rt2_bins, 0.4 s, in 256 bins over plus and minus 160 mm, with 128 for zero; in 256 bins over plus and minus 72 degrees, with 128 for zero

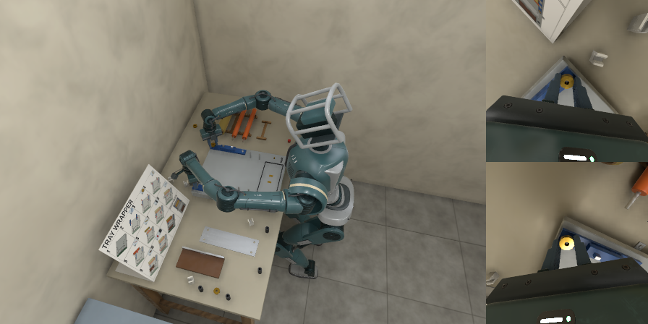R 592 -134 68, -1 1 -100, -79 -62 0, 26. L 592 146 70, 1 0 -100, 56 -83 0, 24. Base. Camera 66 904 1334, 20 -59 -78, -96 -27 -5

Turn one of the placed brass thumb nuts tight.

0 128 129 128 128 128 44 208 128 128 128 129 128 65 221 128 128 128
